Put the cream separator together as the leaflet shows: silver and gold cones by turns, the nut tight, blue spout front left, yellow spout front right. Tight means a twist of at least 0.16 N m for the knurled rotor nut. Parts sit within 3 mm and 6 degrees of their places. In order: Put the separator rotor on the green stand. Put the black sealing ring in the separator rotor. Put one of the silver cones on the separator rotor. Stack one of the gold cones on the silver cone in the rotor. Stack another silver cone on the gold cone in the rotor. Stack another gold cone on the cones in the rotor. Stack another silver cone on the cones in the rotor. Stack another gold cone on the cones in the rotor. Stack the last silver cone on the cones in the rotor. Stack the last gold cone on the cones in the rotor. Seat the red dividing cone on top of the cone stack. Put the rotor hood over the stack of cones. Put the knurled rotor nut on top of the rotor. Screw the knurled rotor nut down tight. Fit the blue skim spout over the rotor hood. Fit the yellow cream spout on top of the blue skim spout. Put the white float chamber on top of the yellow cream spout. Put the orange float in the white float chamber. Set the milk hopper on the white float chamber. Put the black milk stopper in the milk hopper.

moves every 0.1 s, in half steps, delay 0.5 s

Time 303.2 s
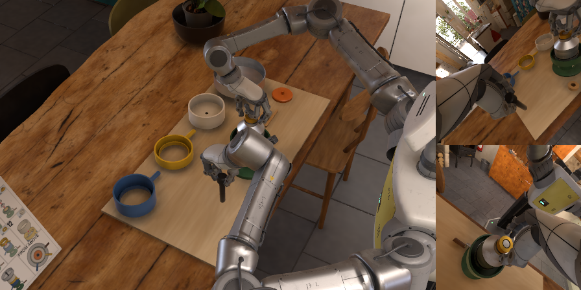C546 R522790555499600499595500467048t513518634i526583635m507583636r489544571e575724588 L498774479500600500571500429020t515470634i526434635m507434635r489453560e505743374

R500496500502390500500 Lt496479494
R502498500502392500500e538476510 Lt496479494
R502496500502392502500 Lt496479494
R502496500500392502500 Lt496479493
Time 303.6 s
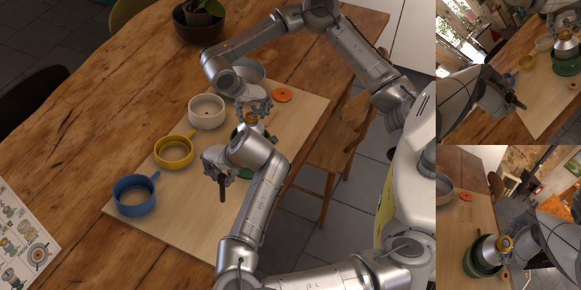C546 R522790555500600499590501544048t513518634i526583635m507583636r489544571e571713579 L498774479500600500571500429020t515470634i526434635m507434635r489453560e505743374

R500496500500392502500 Lt496479493
R500498500500392502500 Lt496479493
R502498498500392502500t500502500i500499500m500498500 Lt496479493
R502498498500390502500t500503500 Lt496479493
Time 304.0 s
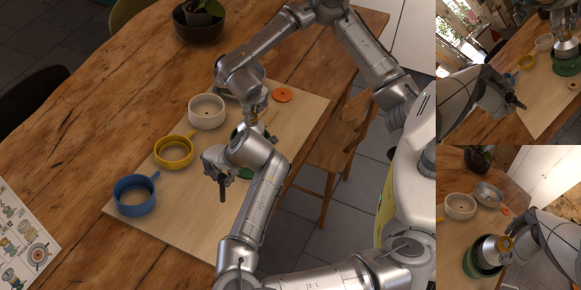C546 R522790556501600499530500595048t513518634i526583635m507583636r489544571e576706579 L498774479500600500571500429020t515470634i526434635m507434635r489453560e505743374

R502496498500392502500t501510499i499495500m500495499r500500499 Lt497479494
R502496498498396502500t500501500i499500500m500499500r500499500e590540538 Lt497479494
R502498498498402502500i500499500 Lt497479494
R500496500498432504500r500500501 Lt497479493
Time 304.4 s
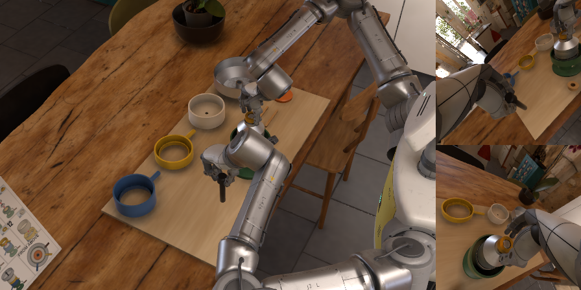C546 R522790556501600500453501588048t513518634i526583635m507583636r489544571e592706588 L498774479500600500571500429020t515470634i526434635m507434635r489453560e505743374

Lt497479493
Lt497479493
R500498496498500502500t500501500m500499500 Lt497479493
R502498498t501505500i500496500m500495500 Lt497479494
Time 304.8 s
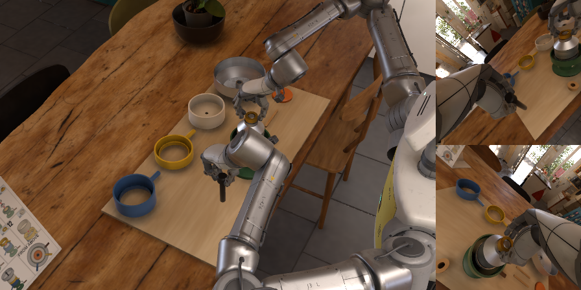C546 R522790555502600501404502529040t514524634i525580635m507579635r489544570e612714599 L499774479500600500571500429020t515470634i526434635m507434635r489453560e505743374

Ri500495500 Lt497479494
R502498498t500499500m500495500 Lt497479494
Rt500498500i500496500m500496500 Lt497479493
Rt500506499i500498500m500497499 Lt497479493
